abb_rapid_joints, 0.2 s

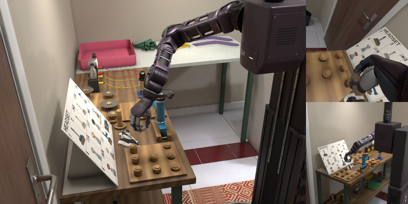R joints 63 43 -96 105 33 -45 53, 486 -76 932, 1 0 -100, 86 51 0, 25, tips 13 20 104, 18 56 105, 3 59 106, -10 51 103, -24 52 92. Torso joints 800. Base. Camera 611 913 1557, -15 -88 -46, -98 19 -4
MoveAbsJ [63.5,42.6,-96.4,104.6,33.3,-45.2,52.9], vmax, fine, tool0;
g_MoveTo 24.6;
Set_thumb [12.5,20.1,104.2];
Set_index [17.7,55.8,105.3];
Set_middle [3.2,58.8,105.5];
Set_ring [-10.4,51.4,102.7];
Set_little [-23.6,52.4,92.1];
Set_torso [800.4];
Set_base [0.0,0.0,0.0];

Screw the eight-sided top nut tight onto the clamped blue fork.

MoveAbsJ [69.3,47.9,-101.4,107.2,44.1,-37.4,38.1], vmax, fine, tool0;
g_MoveTo 9.7;
Set_thumb [13.1,37.5,99.5];
Set_index [17.3,47.8,102.9];
Set_middle [3.1,52.2,103.4];
Set_ring [-10.4,51.9,102.6];
Set_little [-23.5,52.4,92.1];
